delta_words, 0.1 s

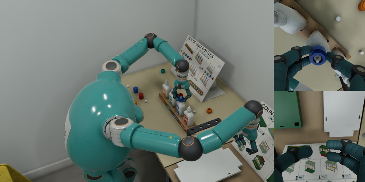R 398 1045 838, 1 100 -1, -37 1 93, 22, tips 0 -20 129, 12 19 131, -12 19 130. L 177 1141 1305, 0 100 0, 88 0 -47, 24, tips 0 20 145, 12 -21 146, -12 -21 146. Base. Camera 2078, -5 63 77, 100 8 0

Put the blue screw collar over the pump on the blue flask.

R right 0 open 1t500499500i500500500m500500500 L down 1 near 1 cw 30 close 15t500489497i500510497m500508497 B500500500
